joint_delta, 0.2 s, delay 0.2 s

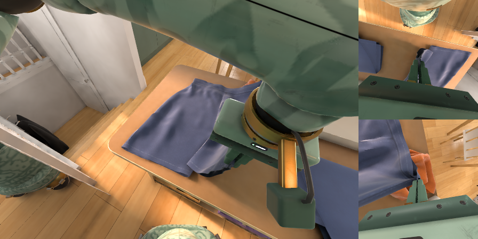R joints 112 57 -103 93 -126 77 -46, 632 -359 124, 43 -5 -90, 80 -43 41, 2. L joints 131 -9 -90 107 144 -97 117, 288 -101 205, 5 3 -100, 44 89 5, 4. Torso joints 236. Base. Head 0 53. Camera 185 -1 462, 61 0 -80, 0 -100 0

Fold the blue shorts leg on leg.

R523446495500467492569498 L546553529509574442491502 B500500500 E500500
